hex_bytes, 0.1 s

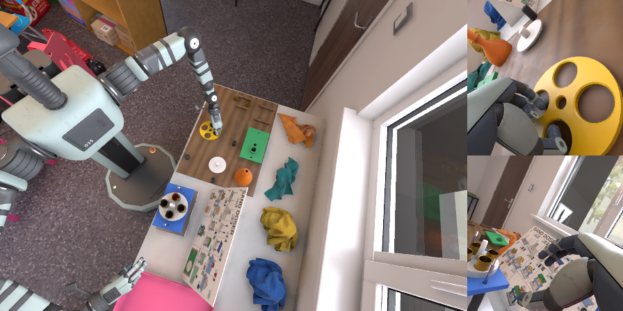R -255 823 -97, 27 75 60, 82 -51 27, 50, tips 13 8 105, 20 71 105, 5 71 105, -8 34 55. L -3 1083 557, 0 100 0, -36 0 93, 15, tips 14 -20 91, 14 -59 91, 5 -36 62, -8 -34 56. Base. Camera 1829, 9 93 35, 100 -10 0

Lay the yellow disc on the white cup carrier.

8008008008008008006278008008008008008008008008008008008007EE7FF80C8088077E3CF9800800800800800800800800800800800800800800800
